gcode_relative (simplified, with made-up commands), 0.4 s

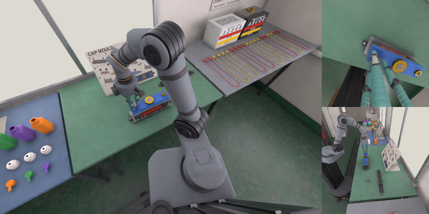R 440 259 135, 0 -1 -100, 100 0 0, 33. Base. Head -8 57. Camera 10 159 743, 54 -7 -84, -13 -99 0

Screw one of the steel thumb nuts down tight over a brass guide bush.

G91 G1 X0.1 Y0.9 Z0.0 A0.4 B-0.3 C-16.2 S27.6
